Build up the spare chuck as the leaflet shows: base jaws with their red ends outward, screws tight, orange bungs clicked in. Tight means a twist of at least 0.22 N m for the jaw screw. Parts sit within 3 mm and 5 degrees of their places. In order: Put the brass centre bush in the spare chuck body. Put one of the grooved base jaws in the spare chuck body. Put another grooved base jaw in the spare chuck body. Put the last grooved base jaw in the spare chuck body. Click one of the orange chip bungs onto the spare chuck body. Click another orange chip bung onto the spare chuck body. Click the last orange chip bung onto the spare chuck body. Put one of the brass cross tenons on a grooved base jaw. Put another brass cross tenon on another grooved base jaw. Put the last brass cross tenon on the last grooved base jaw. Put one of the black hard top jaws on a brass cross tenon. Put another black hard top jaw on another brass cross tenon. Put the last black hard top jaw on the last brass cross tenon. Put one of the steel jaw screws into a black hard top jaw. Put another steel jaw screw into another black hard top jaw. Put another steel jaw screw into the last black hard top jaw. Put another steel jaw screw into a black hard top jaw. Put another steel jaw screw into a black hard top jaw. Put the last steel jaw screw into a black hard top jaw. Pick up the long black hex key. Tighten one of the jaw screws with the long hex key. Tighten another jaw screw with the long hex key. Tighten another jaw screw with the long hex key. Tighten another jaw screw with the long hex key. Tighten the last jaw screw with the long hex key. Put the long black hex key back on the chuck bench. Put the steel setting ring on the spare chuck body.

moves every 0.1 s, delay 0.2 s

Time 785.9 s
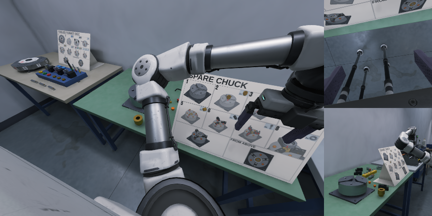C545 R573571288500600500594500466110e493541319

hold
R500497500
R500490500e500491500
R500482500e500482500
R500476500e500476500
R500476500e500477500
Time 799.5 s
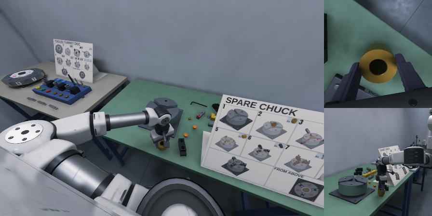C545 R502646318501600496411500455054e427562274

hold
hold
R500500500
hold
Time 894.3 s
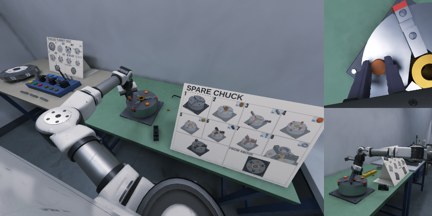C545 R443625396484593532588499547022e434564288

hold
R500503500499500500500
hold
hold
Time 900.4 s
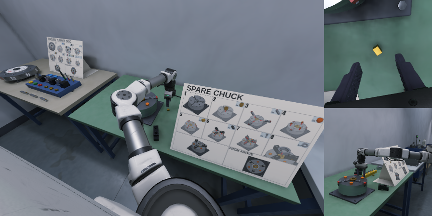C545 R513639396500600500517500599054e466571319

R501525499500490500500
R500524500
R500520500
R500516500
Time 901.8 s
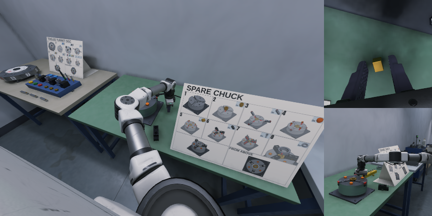C545 R513655396500600500487500599034e466578320

hold
hold
hold
hold
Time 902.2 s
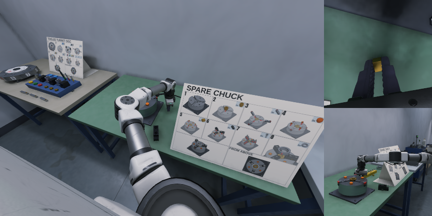C545 R513655396499600500487500599013e466578320

R500497500
R500491500
R500479500
R500468500500501500500
R496460501500506500500
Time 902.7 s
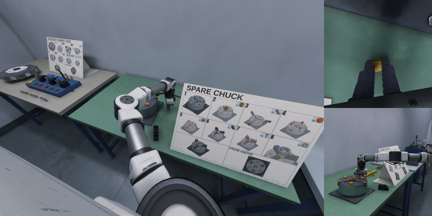C545 R513653395500600500487500599013e466577320

R490457503500514500500
R481458505500528500500
R473463507500542500500
R468468508500551500500
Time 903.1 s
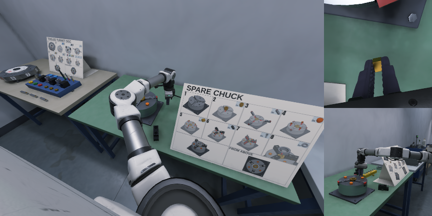C545 R511636396500600500501500600013e465570318

R466470508500555501500
R465476508500556501500
R463485507500555501500
R465497506500548500500
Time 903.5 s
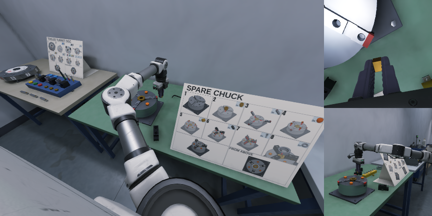C545 R498623399500600501568500574013e462565316

R470507505500537500500
R482511503500522501500
R492510501500510501500
R498506500
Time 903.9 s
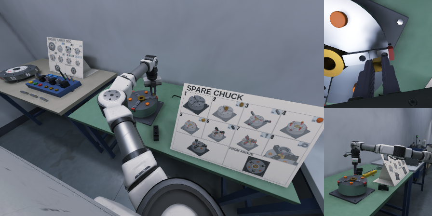C545 R484622402500600500598500521013e459567314

R499503500
hold
hold
hold
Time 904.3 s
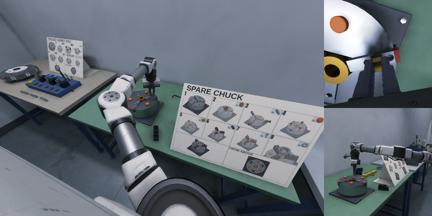C545 R483625402500600500599500517013e458568314

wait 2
R501501500501500500500
R501502500
R500504499
R500505499
R500507500
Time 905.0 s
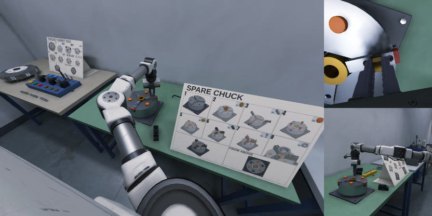C545 R483625402500600501599500517013e458568314

R500506500
R500505500
hold
R500502500
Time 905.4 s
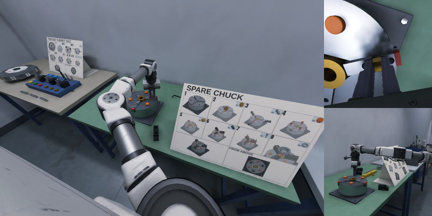C545 R483628402500600501599500517013e457570314

hold
hold
R500501500
R500500500
hold
hold
R500500500500500500515
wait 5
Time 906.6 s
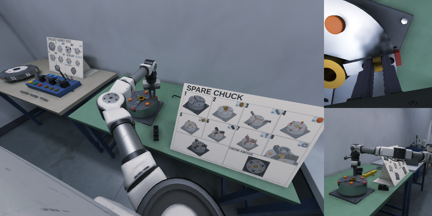C545 R483628402500600501599500517023e457570314

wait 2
R500493500
R500486500500500500526
R500482500
R500483500
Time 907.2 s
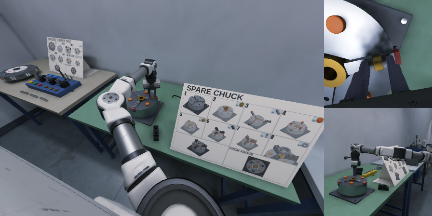C545 R483626402500600501599500517028e457569314

R501489500
R501495500
hold
hold
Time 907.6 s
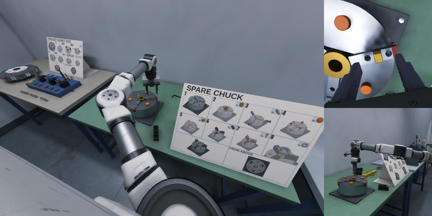C545 R484620402500600501599500517054e458566314

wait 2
B503500500
B512502500
B525504499
R500502502500500500500 B538507499
B549509499
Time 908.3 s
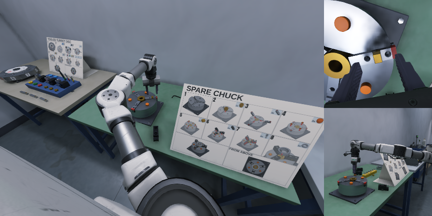C545 R484620402500600501599500517054e458566314

B558510499
B563511498
B565511498
B565511499
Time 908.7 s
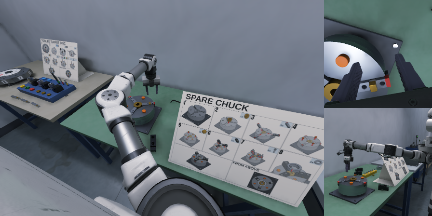C545 R483620402500600502599500517054e458566314

B561511499
B555510499
B545508499
R500499499 B534506499
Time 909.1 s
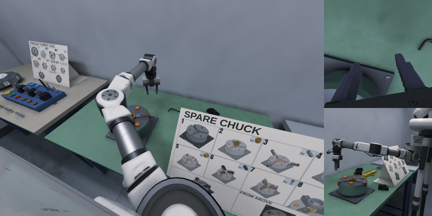C545 R483620402500600501599500517054e458566313

B521503499
hold
hold
hold
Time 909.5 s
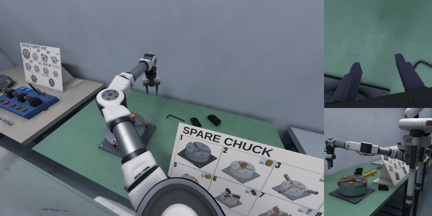C545 R484620401500600501599500517054e458566313

hold
hold
hold
hold
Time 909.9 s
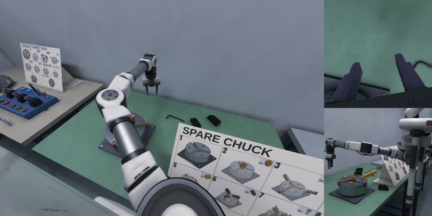C545 R484620402500600501599500517054e458566314

hold
hold
R506502492500494500500
R514504482500486500500
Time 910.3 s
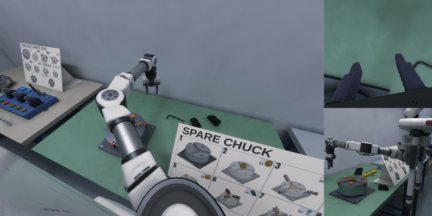C545 R484620402500600501599500517054e458566314

R525506469500475500500
R534508459500466500500
R540510452499461500500
R542510450499460499500
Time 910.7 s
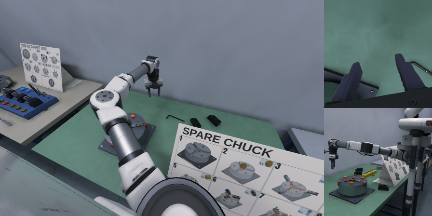C545 R489622395499600502594500535054e454565310

R543510450499459499500
R544511451500459499500
R544510452500459499500
R545510452499459499500
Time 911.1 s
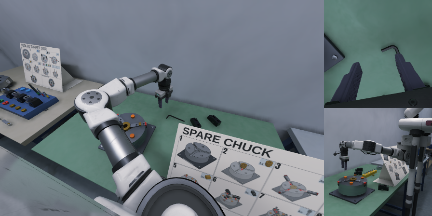C545 R506626375499600501560500580054e449561305

R545510452499459499500
R546510452499459499500
R546510452500459499500
R545510452500459499500e520501515
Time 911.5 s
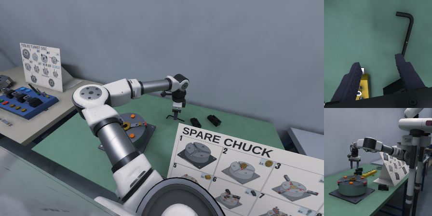C545 R525630355499600500506500600054e451556305

R544510453500459499500e523506518
R545510453499459499500e528501519
R544510454500460499500e535492518
R540509456500462500500e537494518
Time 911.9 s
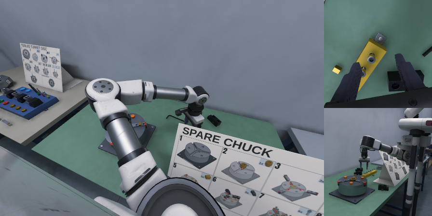C545 R543634336500600500451499587054e458555311

R531507465500470500500e529505516
R521505476500479499500e518515513
R511503488500489499500e508512507
Re502506503
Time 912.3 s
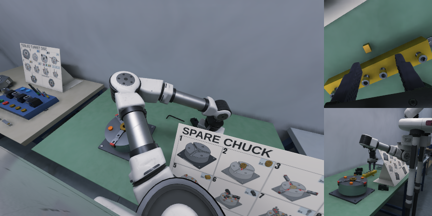C545 R560638318499600500414499551054e472554318

R500500500499499500500
hold
R500500500500500500500
hold
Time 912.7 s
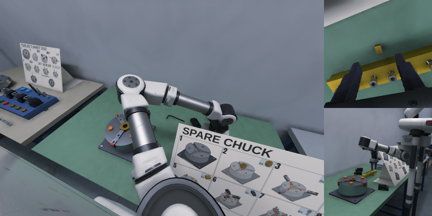C545 R563638315500600500409500542054e474557320

hold
R500508501500501500480
R499517501
R499526500
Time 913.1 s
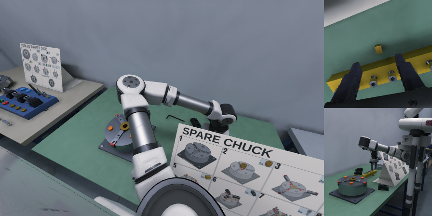C545 R563638315500600500409500542054e475557320

R499530500500501500500
R500528500
R500522500
R499515500
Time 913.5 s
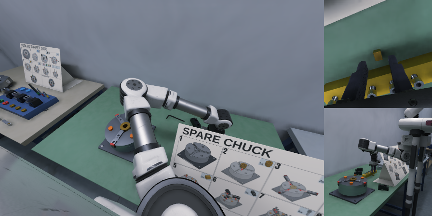C545 R562648315500600500410500543034e476562322

R500509500
R500504500
hold
R500500500
